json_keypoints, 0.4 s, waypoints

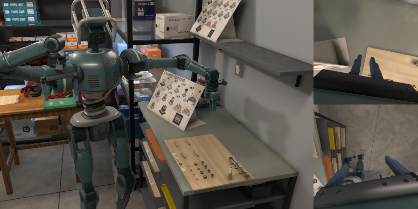R 360 -298 418, 0 0 -100, 0 -100 0, 110. L 429 523 185, -5 19 -98, 93 -36 -11, 24. Base. Camera 1459 -601 842, -75 53 -40, 57 82 1
{"right": {"points": [359.7, -298.1, 537.6, 359.6, -233.2, 417.6, 359.6, -363.2, 417.6]}, "left": {"points": [435.1, 500.0, 302.7, 450.0, 515.3, 182.5, 408.8, 531.1, 187.6]}, "base": [0.0, 0.0, 0.000]}

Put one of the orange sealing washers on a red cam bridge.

{"right": {"points": [359.7, -298.4, 537.6, 359.6, -233.3, 417.7, 359.5, -363.3, 417.6]}, "left": {"points": [510.6, 376.1, 260.5, 531.9, 392.5, 141.5, 490.1, 407.3, 144.3]}, "base": [-0.2, 0.1, 0.000]}
